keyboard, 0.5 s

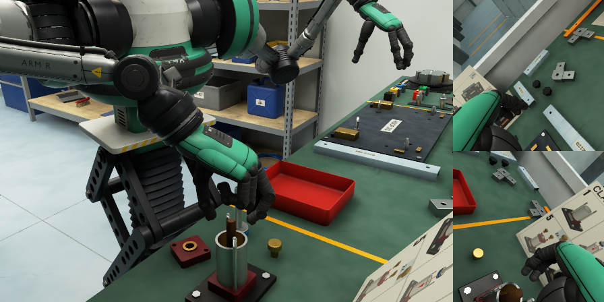R 1 289 454, 1 100 0, 100 -1 -5, 42, tips 15 18 124, 24 75 126, 6 75 126, -10 40 66, -22 39 60. L 363 177 935, 1 100 0, -66 1 75, 96, tips 15 12 123, 21 -106 124, 4 -106 125, -12 -107 122, -28 -104 102. Base. Camera 435, -1 40 92, 100 2 0

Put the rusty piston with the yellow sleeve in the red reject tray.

R> f19 w1 j1 x16 thumb 0 4 0 index 0 -4 0 middle 0 -3 0
